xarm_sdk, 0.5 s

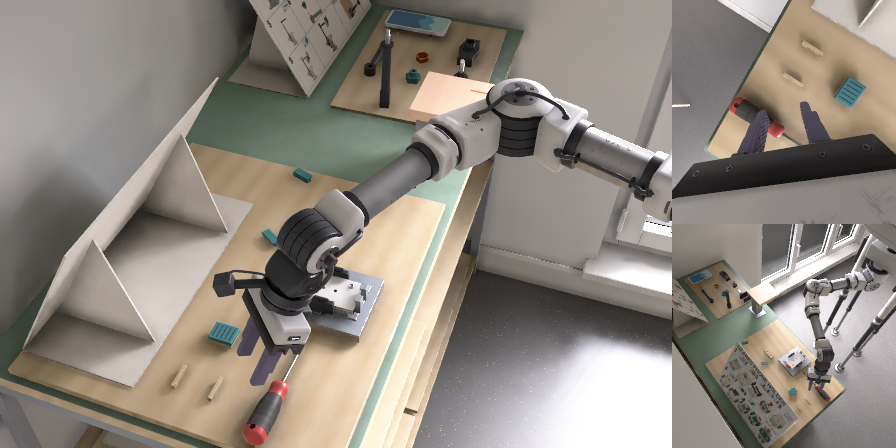R 842 232 927, 30 29 -91, 70 -72 0, 44. Base. Camera 500 813 1841, 25 -67 -70, -94 -34 0
arm.set_servo_cartesian([842.4, 231.6, 926.7, -179.8, -24.6, 44.1])
arm.set_gripper_position(344)
base.move(0.0, 0.0, 0.0)

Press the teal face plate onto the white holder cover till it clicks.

arm.set_servo_cartesian([863.4, 199.7, 925.4, -179.7, -35.1, 24.3])
base.move(0.0, 0.1, 0.0)
